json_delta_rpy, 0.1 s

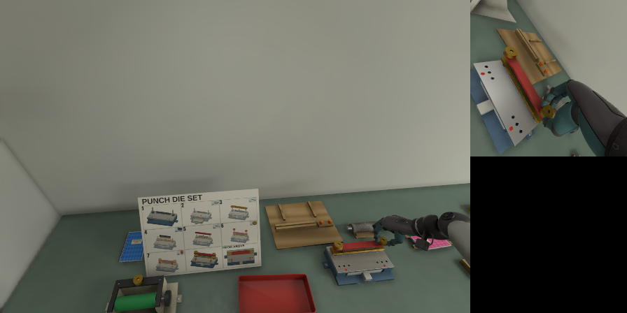R 432 -440 104, 0 0 -100, 88 48 0, 17, tips 9 30 123, 26 59 125, 5 65 125, -10 43 56, -22 42 51. Base. Camera 27 142 845, 79 -8 -61, -10 -100 0

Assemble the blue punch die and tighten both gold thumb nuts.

{"arm": {"position": {"x": 0.5, "y": 0.3, "z": 0.1}, "rotation": {"roll": 0.0, "pitch": -0.2, "yaw": -0.9}, "grip": 0.02, "thumb": {"thumb_x": 1.0, "thumb_y": 0.2, "thumb_z": 0.0}, "index": {"index_x": -0.4, "index_y": -1.2, "index_z": -0.2}}}
